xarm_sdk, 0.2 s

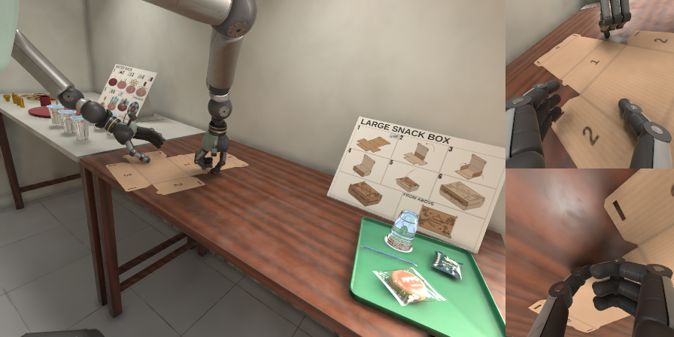R 627 -87 20, 9 13 -99, -68 73 3, 0, tips 0 0 145, 23 11 108, 0 11 108, -23 11 108. L 553 155 37, 54 -67 -51, -84 -43 -32, 89, tips 0 54 145, 23 -52 147, 0 -52 147, -23 -52 147. Base. Camera -26 -660 400, 78 49 -38, 57 -81 13
right.set_servo_cartesian([627.0, -87.4, 19.7, 178.1, 9.1, -137.4])
right.set_gripper_position(0)
right.move_thumb(0.0, 0.0, 145.3)
right.move_index(23.0, 11.0, 108.4)
right.move_middle(0.0, 11.5, 108.1)
right.move_ring(-23.0, 11.0, 108.4)
left.set_servo_cartesian([552.8, 154.5, 36.9, -147.8, -52.8, -89.8])
left.set_gripper_position(600)
left.move_thumb(0.0, 54.3, 145.4)
left.move_index(23.0, -52.5, 146.9)
left.move_middle(0.0, -52.5, 146.9)
left.move_ring(-23.0, -52.5, 146.9)
base.move(0.0, 0.0, 0.0)

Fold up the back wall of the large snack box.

right.set_servo_cartesian([622.7, -81.6, 13.3, 178.2, 9.2, -137.4])
right.move_thumb(0.0, -0.4, 145.0)
right.move_index(23.0, 11.0, 108.7)
right.move_middle(0.0, 11.7, 108.3)
right.move_ring(-23.0, 11.0, 108.7)
left.set_servo_cartesian([551.0, 154.6, 24.3, -147.7, -52.7, -89.8])
left.set_gripper_position(603)
left.move_thumb(0.0, 54.4, 145.4)
left.move_index(23.0, -52.8, 146.9)
left.move_middle(0.0, -52.8, 146.9)
left.move_ring(-23.0, -52.8, 146.9)
base.move(-0.1, -0.1, 0.0)
